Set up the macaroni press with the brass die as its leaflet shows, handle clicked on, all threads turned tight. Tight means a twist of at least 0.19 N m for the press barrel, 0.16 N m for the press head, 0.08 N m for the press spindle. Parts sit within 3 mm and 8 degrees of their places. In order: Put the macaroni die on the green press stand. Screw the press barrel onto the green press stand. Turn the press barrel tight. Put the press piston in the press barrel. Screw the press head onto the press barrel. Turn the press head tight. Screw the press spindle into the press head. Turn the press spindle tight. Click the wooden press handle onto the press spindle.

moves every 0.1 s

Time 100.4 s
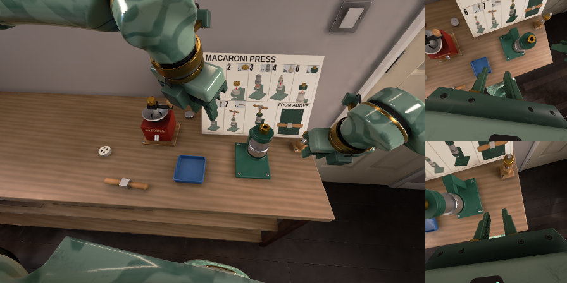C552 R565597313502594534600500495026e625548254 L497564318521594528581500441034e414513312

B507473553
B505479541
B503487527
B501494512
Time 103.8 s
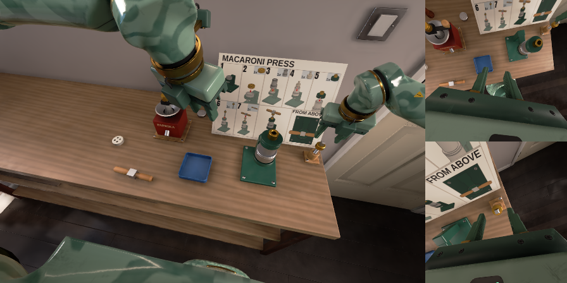C552 R589607336506598517593500464048e621551264 L497564318521594528581500441034e413513311

R500521499491500504500
R500518499492500503500
R500515500494500502500
R500511500496501502500
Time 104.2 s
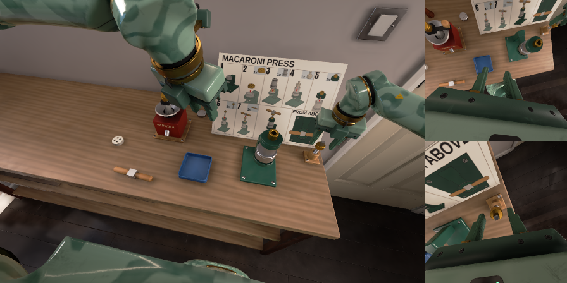C552 R589616336501600504593500464048e618554268 L497564318521594528581500441034e413513311

R500506499497500501500
R500502499
R500500500500500500500
hold
hold
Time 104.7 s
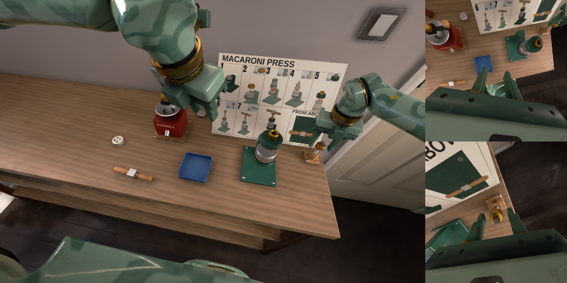C552 R589619336500600500593500464048e617555269 L497564318521594528581500441034e413513311

R499500499500500500464
hold
hold
hold
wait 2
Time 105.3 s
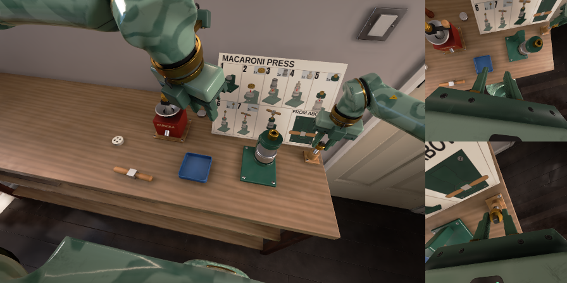C552 R589619336500600500593500464027e617555269 L497564318521594528581500441034e413513311

R500486499
R499471499500499500500
R496459498500496500500
R492454496500490500500
